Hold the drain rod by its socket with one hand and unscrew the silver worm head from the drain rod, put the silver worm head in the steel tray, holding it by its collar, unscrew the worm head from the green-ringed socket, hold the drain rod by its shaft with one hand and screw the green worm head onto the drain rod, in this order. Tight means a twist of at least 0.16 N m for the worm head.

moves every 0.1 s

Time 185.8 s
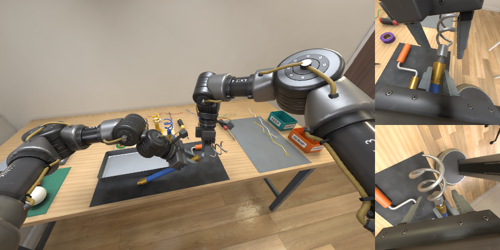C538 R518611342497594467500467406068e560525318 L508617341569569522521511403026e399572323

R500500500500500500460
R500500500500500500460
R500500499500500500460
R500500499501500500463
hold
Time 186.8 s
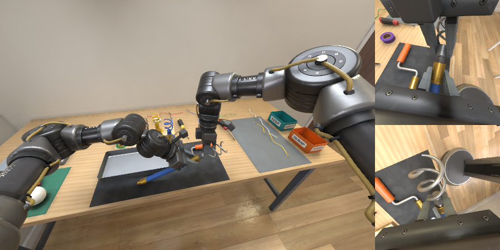C538 R518612342497598479507480402023e567523317 L508617341569569522521510403027e399572323

R501500501525488504500
R501500502525488504500
R500499502525488504500
R500499502526488504500
R501499501524489504500e516495495
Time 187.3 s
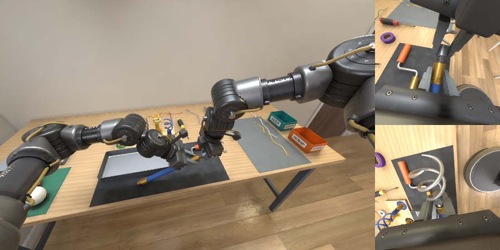C538 R518611343489597523527525407023e580519315 L508617341569569522521510403026e399572323

R502498501515493503500
R504498501506497501500
hold
R501499500
hold
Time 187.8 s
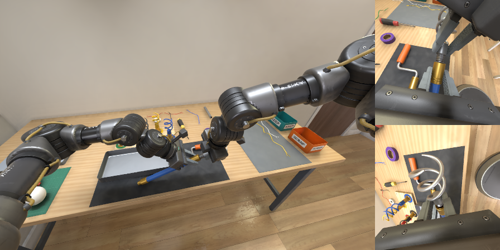C538 R519611344485593535532538413023e583518314 L508617341569568522521511403026e398572323

hold
R510494501
R522489502500501500500
R533484502499508502500
R538482501499516504500 L501501499500500501500
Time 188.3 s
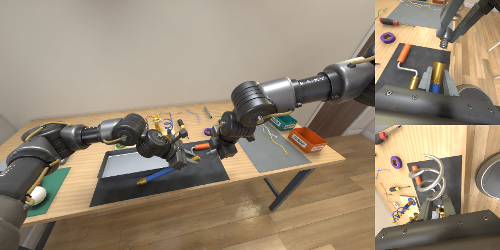C538 R528606344486593535525538411023e591516311 L508617341569569522521511403026e399572323

R536483499498523506500 L503509500498501503500
R530487497498526507500e522491487 L506519501495501507500
R526489496498528507500e516492489 L509530502493501511500
R523490497498528507500e513493490 L510534501492501513500
R523490496497528507500e512494490 L508535501493501513500
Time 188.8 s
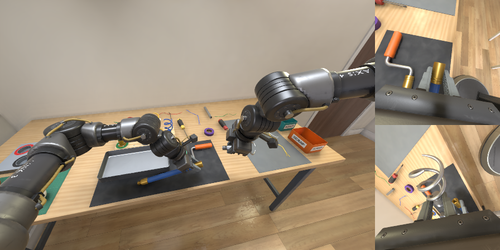C538 R543600343491592537477535409023e603513305 L512630342557581513517504402027e410572327

R522490495497527507500e512493489 L506531501494500513500
R522490495498527507500e513493489 L504527500495500512500
R522490495498527507500e512494489 L502523499497500510500
R521490495498526507500 L501519499498500508500
R520492495498524506500 L500516499498500507500
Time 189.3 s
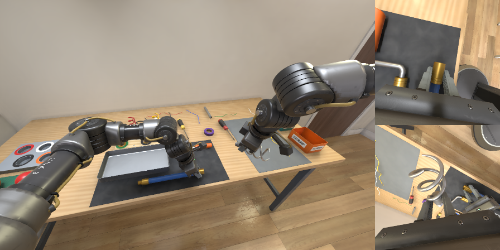C538 R554596341497593536434525429023e610510299 L514643342541591507516500401026e424572330

R517492496498522505500 L500512500498500505500
R514493497498519504500 L500508500499500504500
R512494497499515504500 L500504500
R510495497499512503500
R508496498499509502500
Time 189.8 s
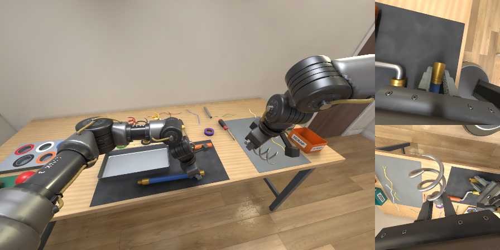C538 R561593340500594534415519450023e614509296 L514645342537593506517500401026e429572331

R505497500499507502500
hold
R501499500
hold
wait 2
L500502499500500500521
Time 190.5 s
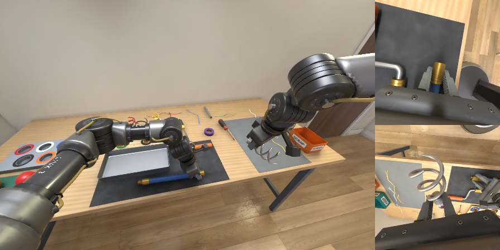C538 R562593340500594534413517454023e615509295 L514645342537593506517500401026e429572331

hold
L500501499
L499499501
L495490501
L490477500
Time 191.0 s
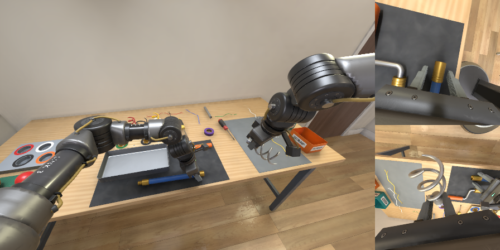C538 R562593340500594534413517454023e615509294 L513643341537593506517500401047e428571331

L481462499501500501500
L474453498502499503500
L465452501504498505500e476449500
L460455503505497506500e474440496
L454458505507497508500e474436491
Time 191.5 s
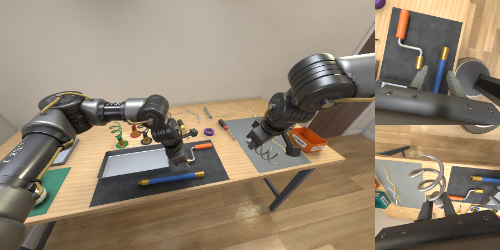C538 R562593340500594534413517454023e615509295 L497621342530594513520507402047e417551331

L452459505508497509500e476439487
L452460506508496509500e478438482
L452459506508496509500e478441478
L454461505507496509500e480445475
L457464505507497508500e481454475
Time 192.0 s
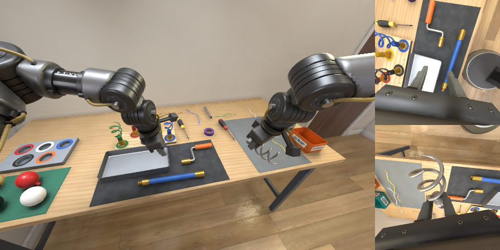C538 R562593340500594534413517454023e615509295 L473601345515595528523524406047e406522321

L465471504506497507500e486463478
L474479503504498505500e491472482
L486489501e497483489
hold
L500500500
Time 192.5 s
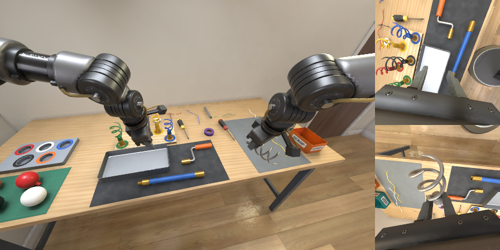C538 R562593340500594534413517454023e615509295 L464594346509594533524530408047e401510314

hold
hold
B500500502
B502500509
B504500518
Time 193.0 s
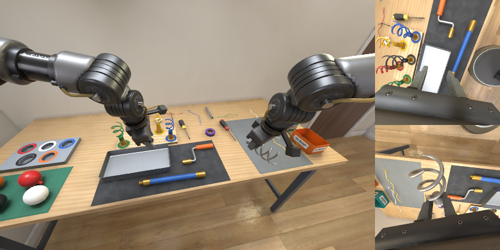C537 R562593340500594534413517454023e615509294 L464594346509594533524530408047e402510315

B506500528
R498500501 L498501501 B508500537
L498500500 B510500546
R498499500 L498500500 B511501553
B512501561
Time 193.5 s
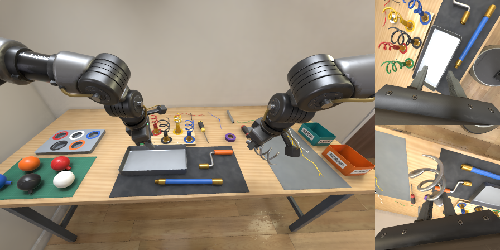C538 R561593340500594534413517454023e617509291 L464594346509594533524530408047e403510316

R498499500 B514501566
L498500500500499500500 B515501570
B515501574
L499500499 B516501579
B517501580
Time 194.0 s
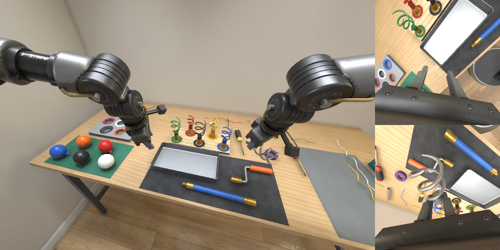C538 R561593340500594534413517454023e617509291 L464594346508594533525530408047e404510316

B517501581
B517501580
B516501577
B515501573
B515501571
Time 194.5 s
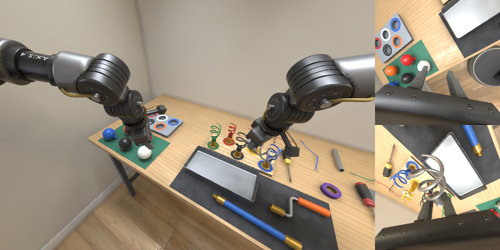C538 R561593340500594534413517454023e617509291 L464594346509594533525530408047e404510315

B514501566
B512501559
B511501551
L501499499 B510501544
R501499499 B507501534
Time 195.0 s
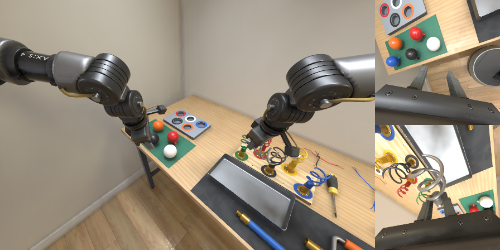C538 R561593340501594534413517454023e616509293 L464594346509594533525530408047e403510314

B505501525
R502499498 L502499499 B504501517
R502499498 L502499499500501500500
hold
hold
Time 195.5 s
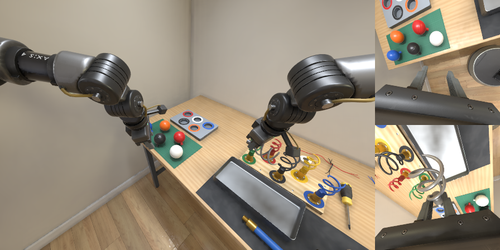C538 R562593340500594534413517454023e615509295 L464594346509594532524529407047e401510314

hold
hold
hold
R498510498e499509501 Le499503497
R497522496e498515506
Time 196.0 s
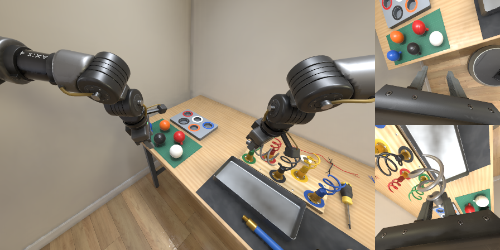C538 R561594339500594534413517454023e615509295 L464593346509594532524530407047e401509314

R496535495500499500500e497522513
R495542495e494526519
R495549495500499500500e493531521
R496549496500499500500e494532519
R498546497e496532516
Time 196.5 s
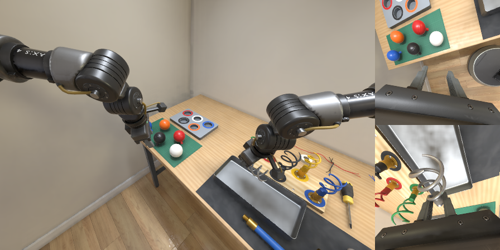C538 R559617337500594534414517452023e613522304 L464592346509594532524530407047e401509313

R499541497e498531513
R500537498e497529511
R500534499e498526509
R500529500
R500524500
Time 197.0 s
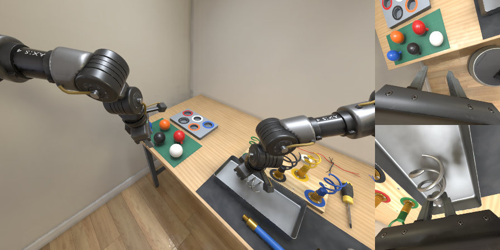C538 R559634337500594534414517452023e611536309 L464592346509594532524530407047e401509313

R500520499
R500516499
R500512499
R500508499
R500504500
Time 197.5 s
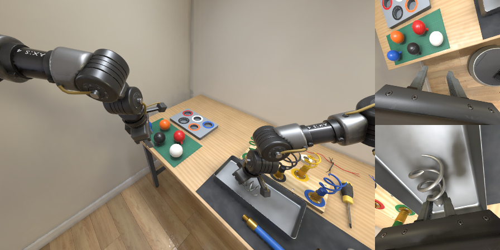C538 R559641337500594534414517452023e611543311 L464592346509594532524530407047e401509313

hold
hold
hold
R500503499500500500522
hold
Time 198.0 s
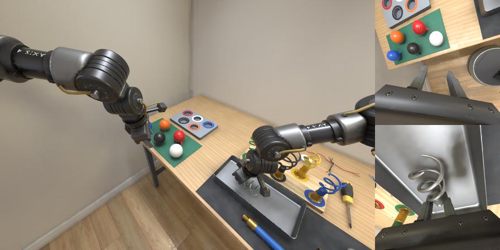C538 R559641337501594533414518452026e611543311 L464592346509594532524530407047e401509313

R500502498
R500498499500501501500
R499489499500503502500
R500477501500505502500
R500463501500507503500e503469492
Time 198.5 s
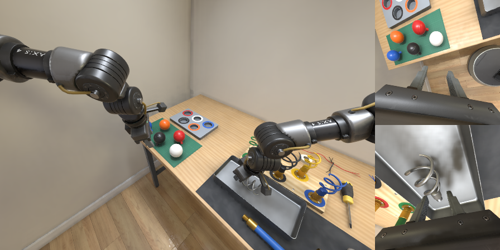C538 R559635337500594533412516456045e611540310 L464592346509594532524530407047e401509313

R500453500500507503500
R500447500
R500445500500501500500
R501446502499501500500
R504448506498504501500e503462480
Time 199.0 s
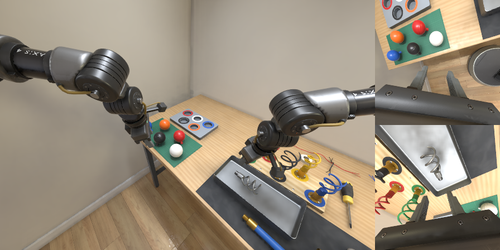C538 R559609337500594533409513461045e614521303 L464592346509594532524530407047e401509313

R511455516494512503500e504472483
R519465526490521506500e504485489
R524480533487526507500
R526493535487527506500
R524500533488526504500
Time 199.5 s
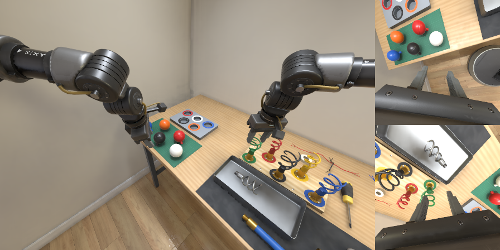C538 R569596351500599515400500498045e614515299 L464592346509594532524530407047e401509313

R520502529489523503500e480502514
R516501523491519501500e476497512
R513500519494516500500e478498511
R511500514495512500500
R508500510497508500500
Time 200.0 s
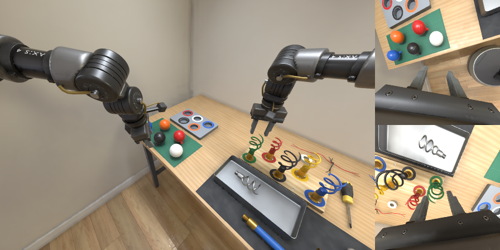C538 R577597361499600501404499526045e604515305 L464592346509594532524530407047e401509313

R504501505498504500500
hold
R500500500
hold
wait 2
R500501500500500500530
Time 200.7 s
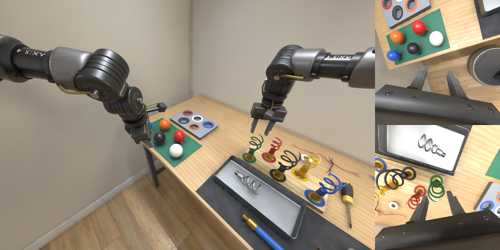C538 R577597362500600500404500529045e602516307 L464592346509594532524530407047e401509313

R501503500
R503512502500502500500
R506522503500504500500
R505531503500507500500
R503535502501508500500
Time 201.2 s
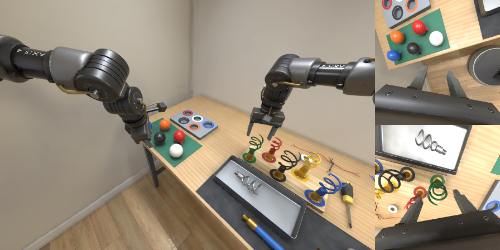C538 R579605363500600499406500534075e604521308 L464592346509594532524530407047e401509313

R501533500501509499500
R500528499500508500500
R499520500500507500500
R500513500500506500500e500506502
R500507500500504500500
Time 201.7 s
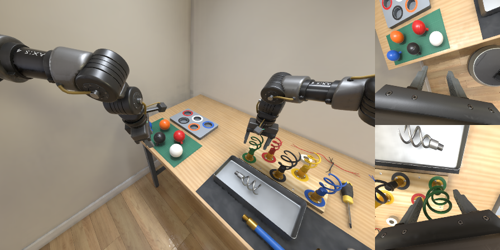C538 R579618363500600500411500546075e605530311 L464592346509594532524530407047e401509313

R500502500500502500500
hold
hold
R500500500500500500466
hold
hold
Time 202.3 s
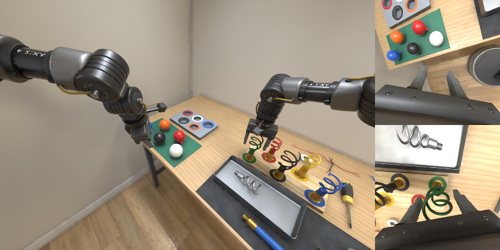C538 R579619363500600499412500548069e605530311 L464592346509594532524530407047e401509313

hold
hold
hold
R500499500500496500500
R500499500500488500500
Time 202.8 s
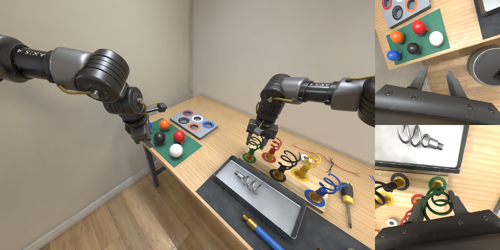C538 R579619363500600500411500545053e605530311 L464592346509594532524530407047e401509313

R500499499500476500500
R500499499500465500500
R500499500500454500500
R500499500500444500500
R500499500500438500500e500498499
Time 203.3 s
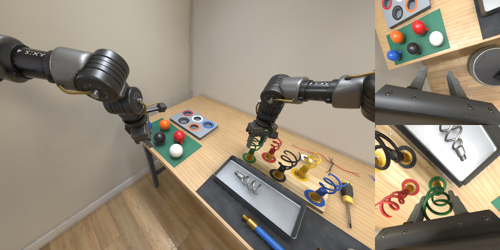C538 R579618364500600500404500472053e604527311 L464592346509594532524530407047e401509313

R500499500500437500500
R500499500500437500500e502500499
R499499499500436500500e502502500
R500499499500435500500
R500499499500435500500e501500499
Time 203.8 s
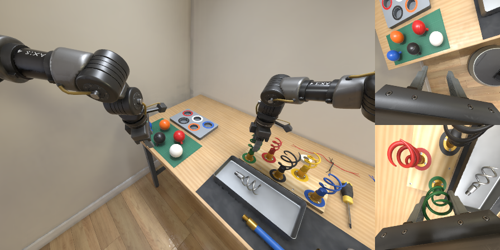C538 R579618363500600500483500401053e604527310 L464592346509594532524530407047e401509313

R499499499500435500500
R500499499500436500500e500500500
R499499499500436500500e502502500
R500499499500436500500
R500499499500436500500e500499500
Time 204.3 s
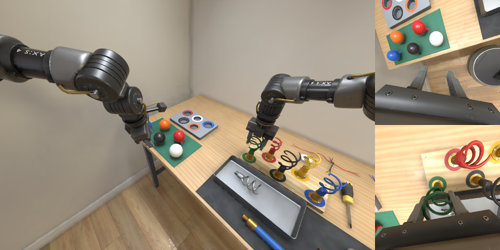C538 R579618363500600501581500442053e604527310 L464592346509594532524530407047e401509313

R500499499500436500500e499500501
R500499499499436500500e500500500
R500499499500435500500e500501501
R500499499500435500500
R500499499500436500500e499499500
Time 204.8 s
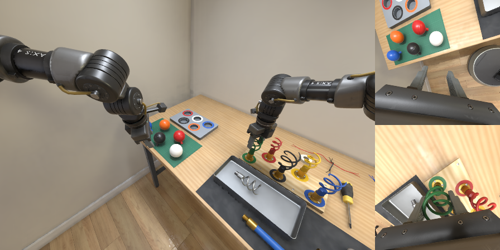C538 R579618363500600500587500549053e604526310 L464592346509594532524530407047e401509313

R500499499500436500500e500503501
R500499499500436500500
R500499499500436500500e499500501
R500499499500436499500e499500501
R500499499500437500500e500500500
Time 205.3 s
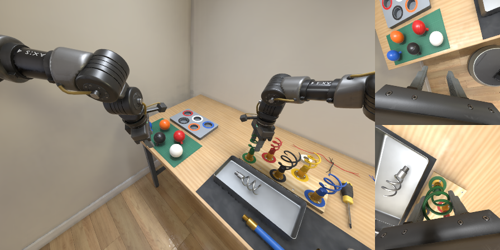C538 R579618363500600500494500600053e604527310 L464592346509594532524530407047e401509313

R500499499500436500500
R500499499500449500500
R500499499500472500500
hold
hold
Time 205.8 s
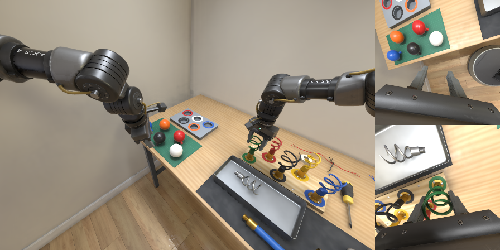C538 R579618363500600500441500580053e603524310 L464592346509594532524530407047e401509313

hold
R500499499500501500517
R500499499500506500500
R500499499500526500500
R500499500500547500500
R500500501500560500500
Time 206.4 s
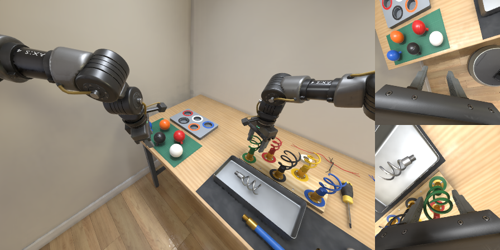C538 R579617364500600500481500598070e604526310 L464592346509594532524530407047e401509313

R500500500500563500500
R500500500500564499500
R500500500500564500500e502506501
R500500500500563500500
R500500499500564500500e500499500
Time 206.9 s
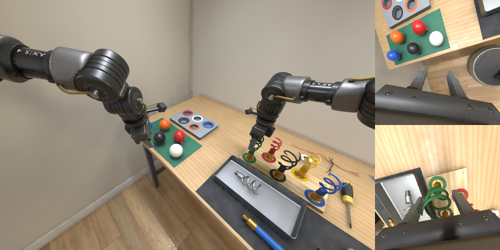C538 R579617364499600500580500560070e606531311 L464592346509594532524530407047e401509313

R500500499500564500500
R500499500500564500500e499498500
R500500500500563500500e499499500
R500499500500564499500e499499500
R499500500500563500500e499498500
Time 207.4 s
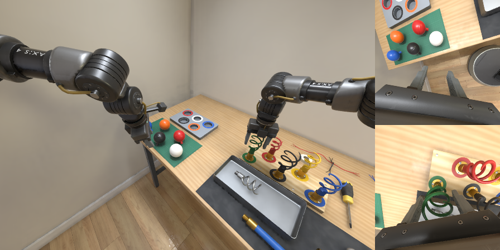C538 R579617363500600500589500454070e606531311 L464592346509594532524530407047e401509313

R500500500500564500500
R500500500500564500500e499499500
R500500500500565500500e499499500
R500500500500565500500e499498500
R499500499500564500500e500499500
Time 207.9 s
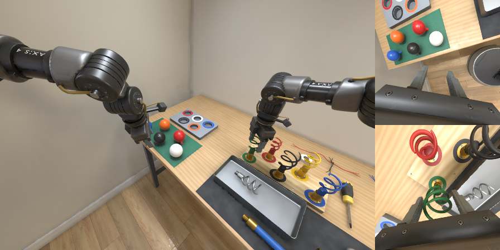C538 R579617364500600500496500400070e606531311 L464592346509594532524530407047e401509313

R500500499500563500500e500502501
R500500500500564500500e499499500
R500500500500564500500
R500499500500564500500e499499500
R500500500500564500500e499498500
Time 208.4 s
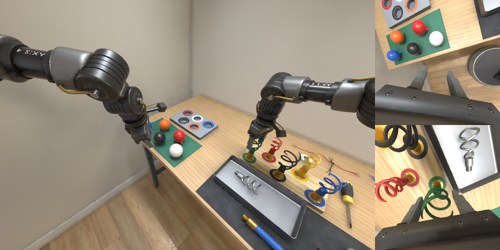C538 R579617363500600500409500460070e606531311 L464592346509594532524530407047e401509313

R500499500500564500500e499498500
R500500500500564500500
R500500500500560500500
R501500500500540500500e503506500
hold
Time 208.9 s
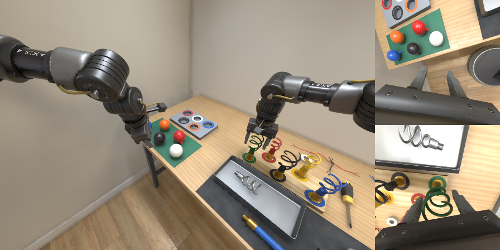C538 R579617363500600500412500547070e606533311 L464592346509594532524530407047e401509313

R500500499
hold
hold
R500500500500499500471
R500500500500494500500
R500499500500474500500
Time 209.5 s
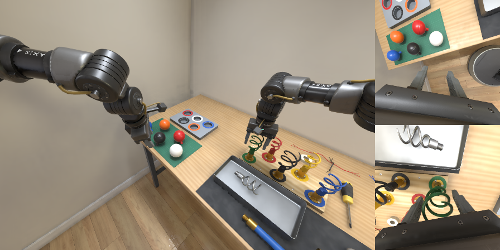C538 R579618363500600500411500545067e606533311 L464592346509594532524530407047e401509313

R500499500500451500500
R500499500500439500500e496487498
R500499500500436500500
R500499500500436500500
R500499500500436500500
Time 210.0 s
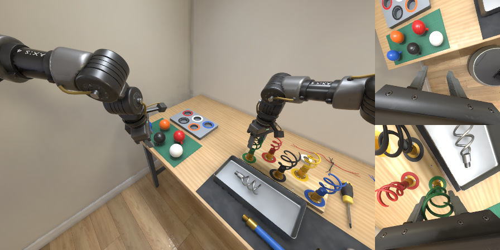C538 R579617364500600500413500450053e605528310 L464592346509594532524530407047e401509313

R500499500500437500500
R499499500500435500500e498497500
R499499499500436500500e501501500
R499499499500437500500e501501500
R499499499500436500500e500500500
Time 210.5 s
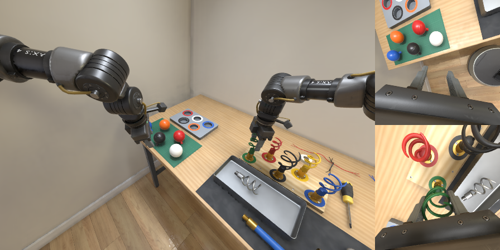C538 R579617363500600500506500400053e604526310 L464592346509594532524530407047e401509313

R499499499500435500500
R499499499500435500500e500500500
R500499499500435500500e501501500
R500499499500437500500e501501500
R500499499500437500500e501501500
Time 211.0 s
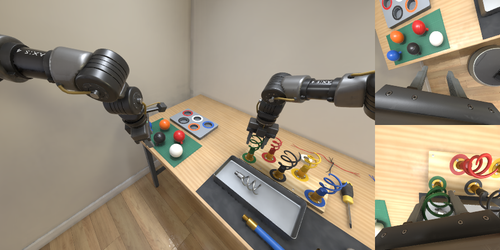C538 R579617363500600500593500463053e604526310 L464592346509594532524530407047e401509313

R500499499500436500500
R500498499500436500500e500499500
R500498499500436500500e501502500
R500498499500437500500
R500498499500436500500e500500500
